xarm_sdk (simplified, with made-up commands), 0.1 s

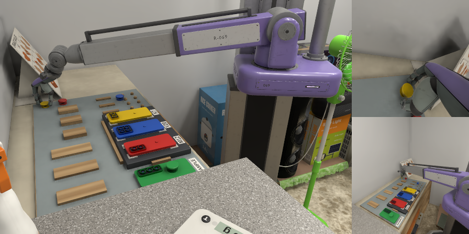R 39 -907 33, 0 0 -100, -26 -96 0, 42, tips 15 19 122, 24 76 123, 6 76 123, -9 32 79, -19 32 71. Base. Camera 1094 -257 526, -89 -8 -45, -9 100 0
arm.set_servo_cartesian([39.4, -906.5, 33.5, 179.9, -0.1, -15.3])
arm.set_gripper_position(384)
arm.move_thumb(15.3, 19.1, 121.7)
arm.move_index(23.7, 76.4, 123.1)
arm.move_middle(6.5, 76.0, 122.7)
arm.move_ring(-9.2, 31.6, 78.6)
arm.move_little(-18.6, 32.2, 70.6)
base.move(0.0, 0.0, 0.0)

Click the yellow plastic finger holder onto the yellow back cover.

arm.set_servo_cartesian([39.3, -906.5, 33.4, 179.9, -0.1, -15.3])
arm.set_gripper_position(343)
arm.move_thumb(15.3, 22.1, 121.7)
arm.move_index(23.7, 72.4, 123.1)
arm.move_middle(6.5, 73.0, 122.7)
arm.move_ring(-9.3, 31.5, 78.2)
arm.move_little(-18.1, 32.5, 71.3)
base.move(0.1, 0.0, 0.0)
